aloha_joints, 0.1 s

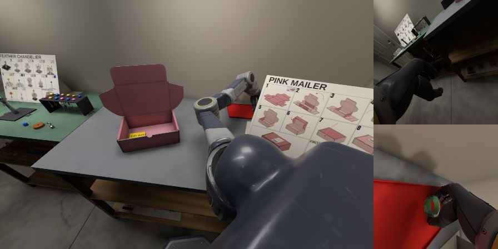R joints 50 86 74 43 -106 -62 6, 162 -831 820, -45 3 -89, -17 -98 5, 57, tips 13 10 124, 21 83 126, 4 81 126, -13 77 122, -28 79 109. L joints 54 22 -10 111 58 -107 -49, 413 318 743, 21 -15 -97, -79 56 -26, 34, tips 15 -23 124, 21 -71 125, 4 -72 125, -13 -71 122, -28 -73 109. Torso joints 362. Base. Head -50 40. Camera 87 -66 1233, 49 -59 -64, -77 -64 0
[0.945, 0.383, -0.167, 1.939, 1.019, -1.863, -0.847, 0.35, 0.015, -0.023, 0.124, 0.021, -0.071, 0.125, 0.004, -0.072, 0.125, -0.013, -0.071, 0.122, -0.028, -0.073, 0.109, 0.876, 1.508, 1.286, 0.745, -1.854, -1.079, 0.103, 0.59, 0.013, 0.010, 0.124, 0.021, 0.083, 0.126, 0.004, 0.081, 0.126, -0.013, 0.077, 0.122, -0.028, 0.079, 0.109, 0.362, 0.000, 0.000, 0.000, -0.871, 0.698]

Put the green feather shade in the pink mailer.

[0.945, 0.380, -0.167, 1.938, 1.017, -1.861, -0.850, 0.35, 0.015, -0.023, 0.124, 0.021, -0.071, 0.125, 0.004, -0.072, 0.125, -0.013, -0.071, 0.122, -0.028, -0.074, 0.109, 0.872, 1.515, 1.293, 0.748, -1.863, -1.079, 0.101, 0.43, 0.016, 0.020, 0.123, 0.021, 0.077, 0.125, 0.004, 0.080, 0.125, -0.013, 0.076, 0.122, -0.028, 0.079, 0.109, 0.363, 0.000, 0.000, 0.000, -0.871, 0.698]
